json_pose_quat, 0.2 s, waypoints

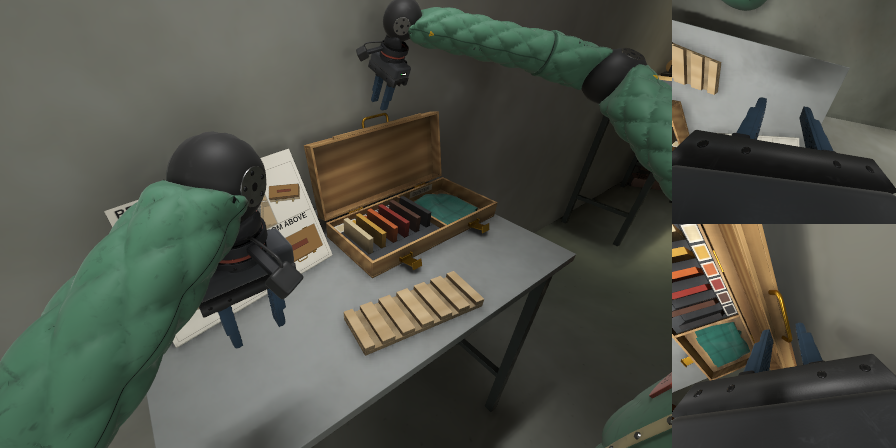R 903 -274 332, 34 -4 -94, 93 -13 34, 34. L 533 341 232, 0 0 -100, 13 99 0, 48. Camera 242 434 577, 65 -52 -56, -65 -76 -5
{"right": {"position": [0.903, -0.274, 0.332], "rotation": [0.130, 0.742, 0.648, 0.117], "gripper": 0.034}, "left": {"position": [0.533, 0.341, 0.232], "rotation": [0.000, -0.065, -0.998, -0.002], "gripper": 0.048}}

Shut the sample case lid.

{"right": {"position": [0.906, -0.274, 0.332], "rotation": [0.133, 0.740, 0.649, 0.118]}, "left": {"position": [0.531, 0.340, 0.233], "rotation": [0.000, -0.070, -0.998, -0.001]}}
